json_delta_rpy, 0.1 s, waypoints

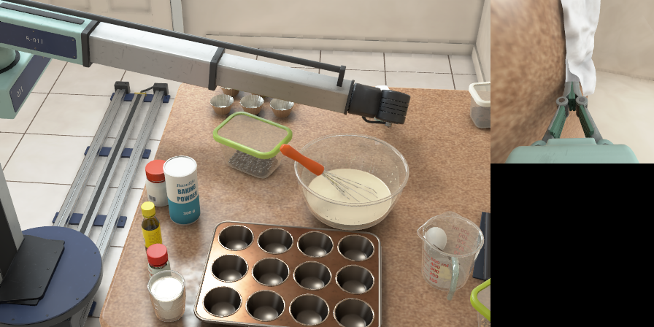R 1072 62 923, -5 83 -56, -3 56 83, 0. Base. Camera 933 -1505 1988, -11 77 -63, 99 12 -3

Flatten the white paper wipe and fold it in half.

{"arm": {"position": {"x": -0.2, "y": 8.5, "z": -6.1}, "rotation": {"roll": -0.6, "pitch": -0.1, "yaw": 0.0}, "grip": 0.14}, "base": {"forward": 0.1, "left": 0.5, "turn_left": 0.0}}
